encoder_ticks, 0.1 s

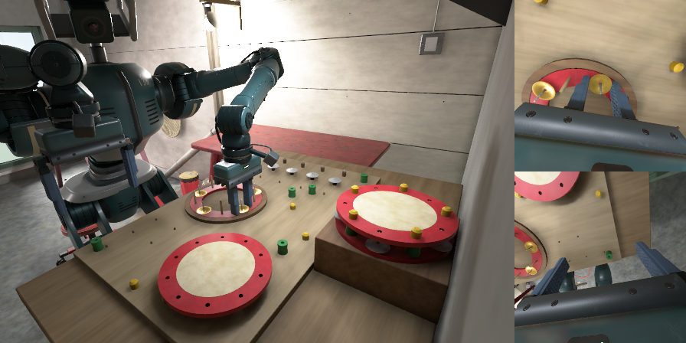R joints 121 52 -105 119 -69 90 -115, 375 -198 164, 0 0 -100, 0 -100 0, 110. L joints 105 23 -113 98 -78 71 -110, 451 68 35, 1 -1 -100, 0 -100 1, 35. Torso joints 270. Base. Camera 869 -348 376, -60 69 -40, 77 64 -5
3422,2641,856,3405,1264,3069,736,110,3242,2306,764,3160,1159,2861,801,35,270,0,0,2048

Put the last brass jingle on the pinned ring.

3422,2641,856,3404,1264,3069,736,110,3242,2307,764,3160,1158,2860,801,50,270,0,0,2048
